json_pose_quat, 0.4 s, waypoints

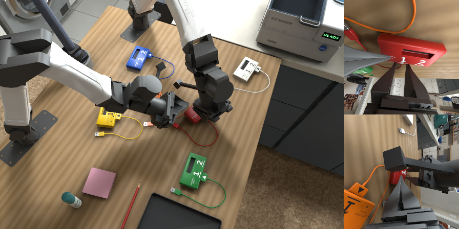R 426 57 931, 70 47 -53, 51 18 84, 0. L 502 67 901, 44 -15 -88, 31 95 -1, 25. Camera 622 -347 1680, -25 41 -88, 84 55 2
{"right": {"position": [0.426, 0.057, 0.931], "rotation": [0.200, 0.463, 0.743, 0.440], "gripper": 0.000}, "left": {"position": [0.502, 0.067, 0.901], "rotation": [0.238, 0.151, 0.959, -0.040], "gripper": 0.025}}

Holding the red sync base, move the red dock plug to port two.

{"left": {"position": [0.501, 0.067, 0.900], "rotation": [0.238, 0.149, 0.959, -0.040], "gripper": 0.042}}
